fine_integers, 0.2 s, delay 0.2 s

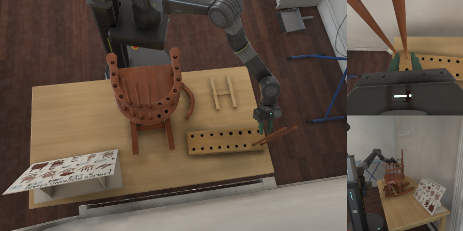R 698 -541 212, 24 -61 -76, -93 -36 0, 30. Base. Camera 231 -891 1303, 3 32 -95, 99 12 7
69821,-54056,21198,21642,-14816,8057,3043,0,0,0

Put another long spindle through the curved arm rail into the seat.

70545,-56483,21295,21637,-14823,8057,3044,5,2,0
